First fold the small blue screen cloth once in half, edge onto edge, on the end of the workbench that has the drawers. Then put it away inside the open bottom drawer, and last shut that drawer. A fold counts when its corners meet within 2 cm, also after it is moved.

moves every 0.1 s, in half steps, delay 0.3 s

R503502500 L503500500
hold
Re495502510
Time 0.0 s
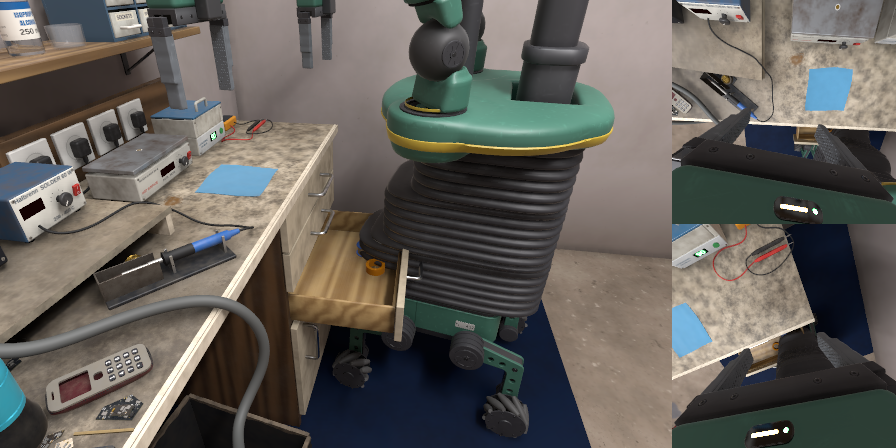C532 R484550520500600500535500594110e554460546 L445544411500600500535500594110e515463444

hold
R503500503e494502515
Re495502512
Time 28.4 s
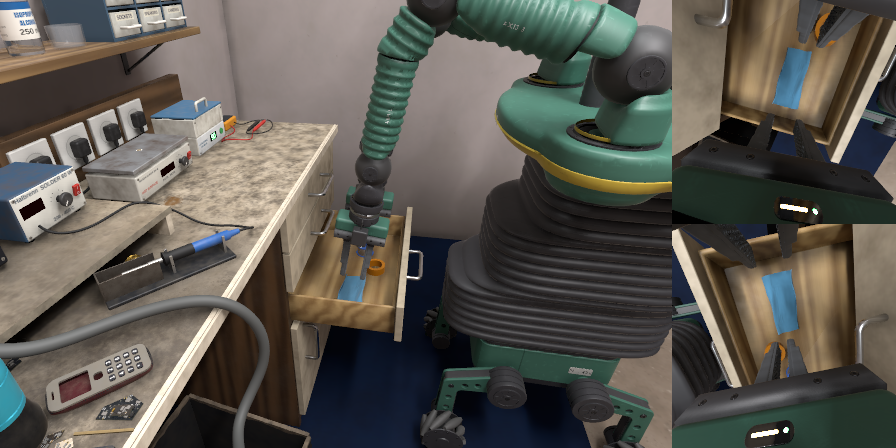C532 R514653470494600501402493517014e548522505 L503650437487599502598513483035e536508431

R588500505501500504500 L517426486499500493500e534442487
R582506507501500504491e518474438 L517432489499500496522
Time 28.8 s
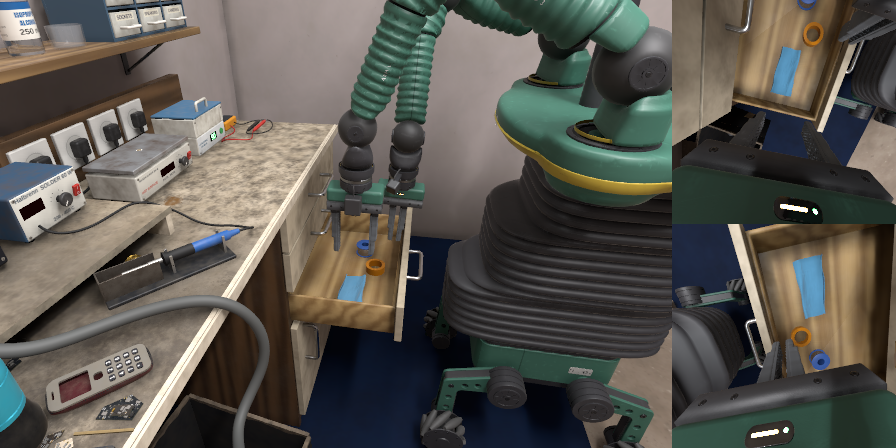C532 R534649472494600501402494517009e552510498 L505630433499600500599501483064e542493426

R535544502501502507500e476558533 L519440494
R506560500499500508500e479572515 L518442493499500498510
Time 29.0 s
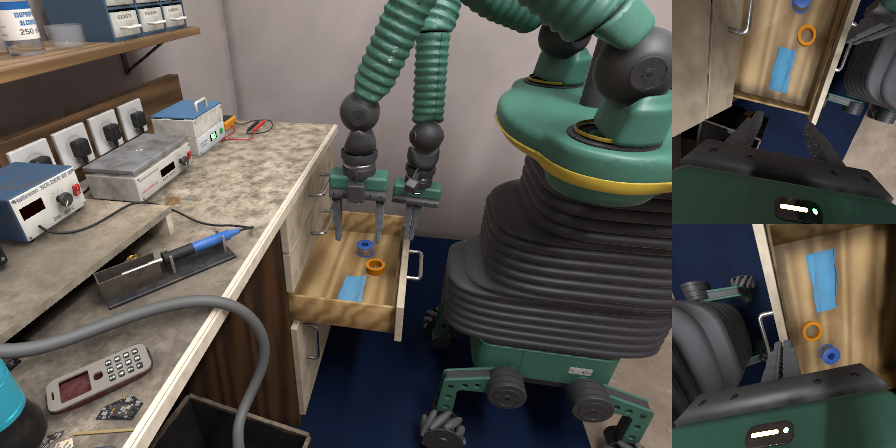C532 R542649472492600502402492516000e554506490 L507622431500600500599500483078e546487425

R487560503501500507500e483566511 L513454494
R471548506501500507500e489548509 L507470496
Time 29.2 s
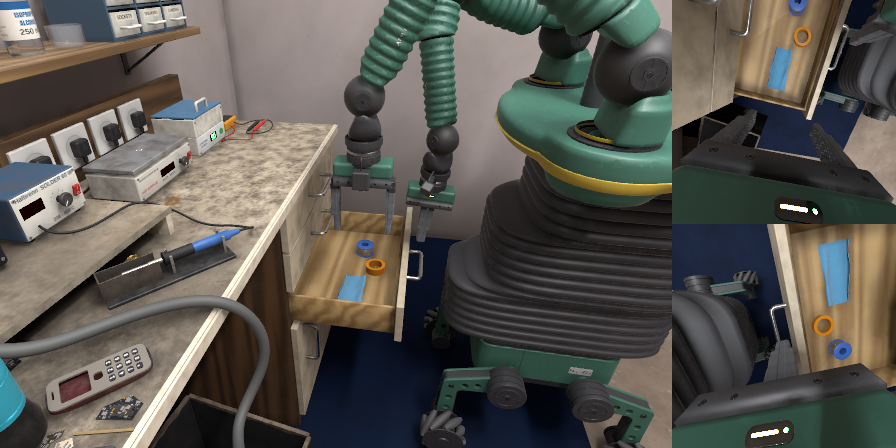C532 R550652473490599503402490517000e552510494 L509615430500600500599500483100e551482424

R461526507501500507500e495526507 L504486499
R455510509501500510500e498510507 L500496500
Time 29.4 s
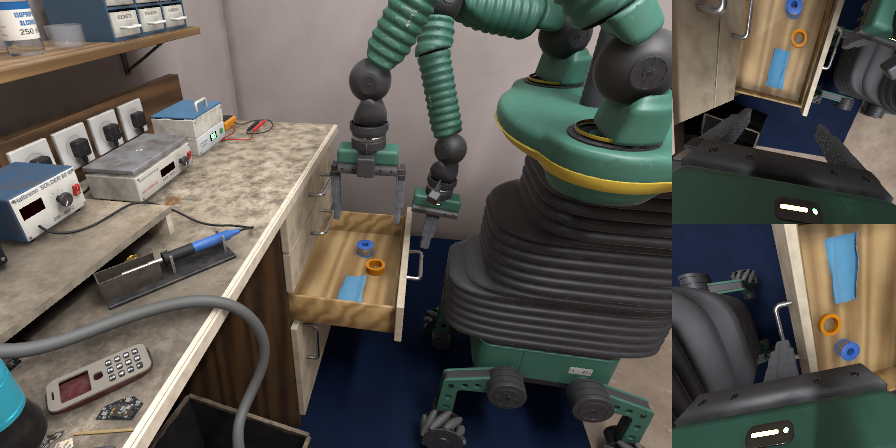C532 R551658473487599503402487517000e550518496 L511608430500600500599500483110e555477423

R447502511503500516500e498506507
R434500514504500523500e498512507
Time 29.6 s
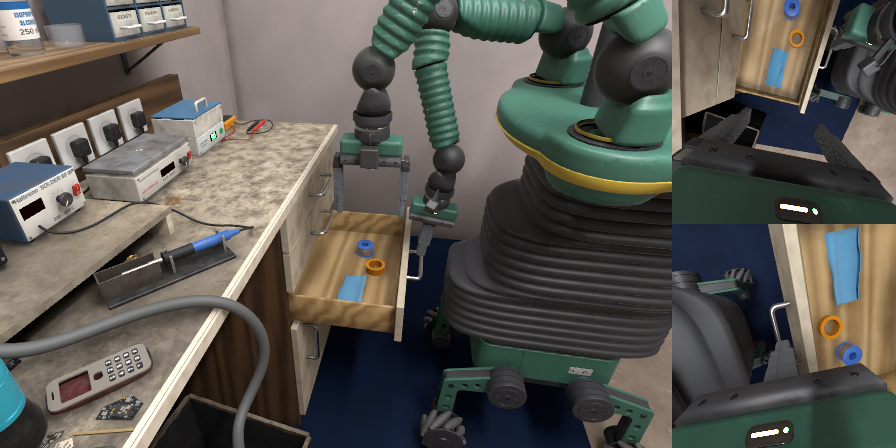C532 R549664473485599503403484517000e548523497 L512605429500600500599500483110e558474423

R426500515503500526500
R428500514505500527500
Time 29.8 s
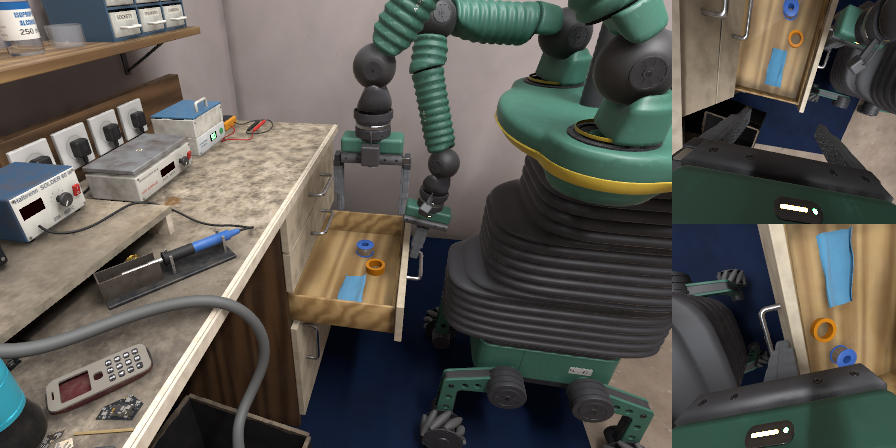C532 R544665474482598503403481517000e548525497 L513604429500600500599500483110e558474422

R428500514506500526500
R429500513506500526500
